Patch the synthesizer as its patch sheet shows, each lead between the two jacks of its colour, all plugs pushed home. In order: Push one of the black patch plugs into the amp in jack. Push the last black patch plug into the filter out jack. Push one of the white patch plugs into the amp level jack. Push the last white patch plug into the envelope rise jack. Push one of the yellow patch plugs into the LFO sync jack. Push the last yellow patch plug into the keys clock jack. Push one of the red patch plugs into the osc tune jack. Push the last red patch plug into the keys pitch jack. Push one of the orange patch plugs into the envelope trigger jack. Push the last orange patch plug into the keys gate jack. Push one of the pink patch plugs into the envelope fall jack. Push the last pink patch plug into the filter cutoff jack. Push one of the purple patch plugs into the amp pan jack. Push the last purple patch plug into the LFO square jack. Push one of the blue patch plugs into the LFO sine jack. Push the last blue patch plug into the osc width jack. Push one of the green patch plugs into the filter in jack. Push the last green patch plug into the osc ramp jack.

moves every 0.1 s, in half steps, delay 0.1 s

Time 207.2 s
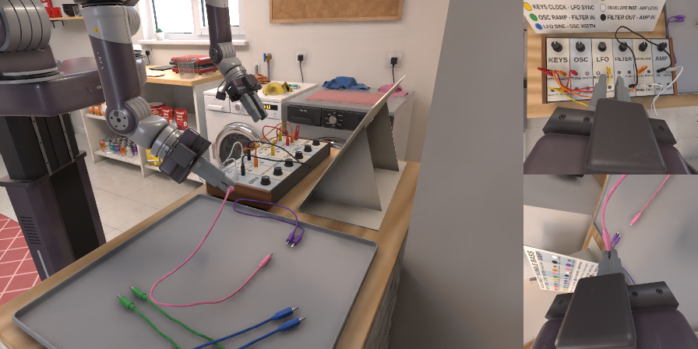C525 R484574395580559486441571461002e423473409 L496569492547576455431500428018e458456519

R468492521456442490500e486512460 L435480396498512501512
R468494521458442486500e485516454 L438480397498512501500
R468492521459444480500 L439480398498512501500
R465492523460444475500 L438480399498512501500
R460490524462444471500e476532446 L436478401498512501500
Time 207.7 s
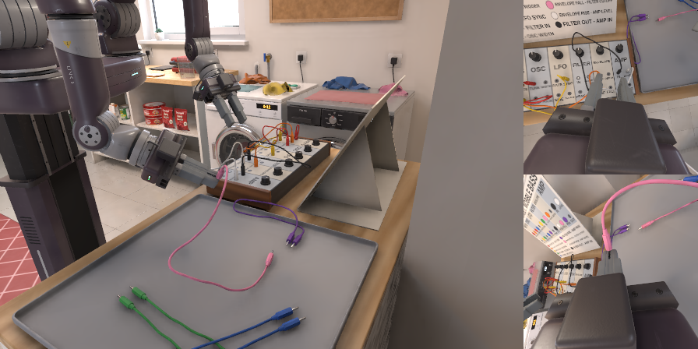C525 R476573400588548508481549415002e417477400 L480564466542576451424500435030e448451498

R455492527466446466500e476540443 L435480399498512501500
R457494529469448461500 L438480399500512500500
R453496531472450454500 L438480399500512500500
R447496533477452450500 L438476399498510501500
R449500532484466457500 L442480399498510501500
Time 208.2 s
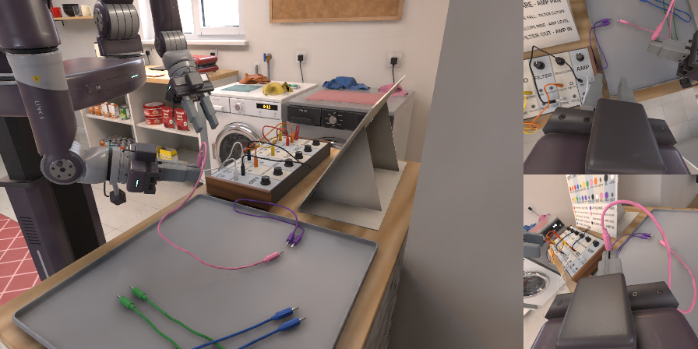C525 R466571406589529535530521407002e409488388 L466559442538576448419501442030e432447482

R455500530492482471500 L447482398498510501500
R471500521495494486500 L460488413
L477492437498504501500
L490496465
hold
